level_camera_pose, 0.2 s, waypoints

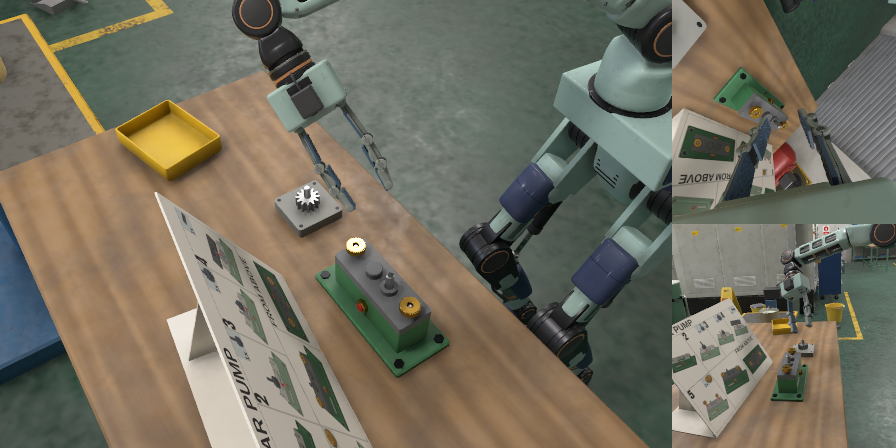R 32 663 664, 52 71 -48, 86 -46 24, 51. Camera 840, -1 75 67, 100 1 0
R508666416552571452586454524051

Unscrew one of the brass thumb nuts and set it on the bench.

R506665412530593478594468492048
